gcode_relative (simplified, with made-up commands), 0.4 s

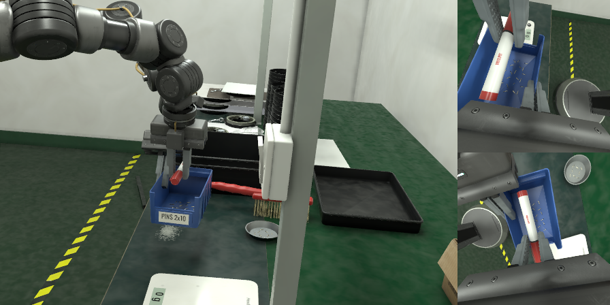R 645 -60 205, 1 16 -99, 99 -11 0, 19. L 600 2 150, -2 -63 -77, -99 10 -5, 3. Camera 756 -1116 626, -1 94 -33, 100 3 7

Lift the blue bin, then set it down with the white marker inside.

T1 G91 G1 X1.0 Y12.4 Z-52.6 A0.0 B-0.2 C-0.4 S0.0
T2 G91 G1 X0.1 Y-0.3 Z-0.3 A0.1 B0.1 C-0.4 S0.0
